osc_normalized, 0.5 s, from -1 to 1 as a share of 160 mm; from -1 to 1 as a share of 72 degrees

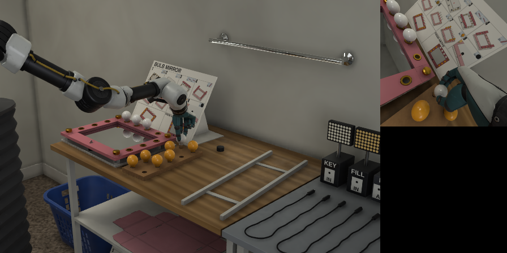R 523 -584 67, 0 0 -100, 100 0 0, 27, tips 15 27 124, 23 68 125, 6 70 126, -10 41 58, -21 40 53. Base. Camera -1273 -1165 779, 90 27 -34, 29 -96 -1

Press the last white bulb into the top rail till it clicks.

[0.179, 0.334, 0.270, -0.002, 0.001, -0.281, 0.75, 0.000, 0.000, 0.000, 0.000, 0.000, 0.000, 0.000, 0.000, 0.000, -0.004, 0.012, -0.014, -0.003, 0.008, -0.008, 0.000, 0.000, 0.000]
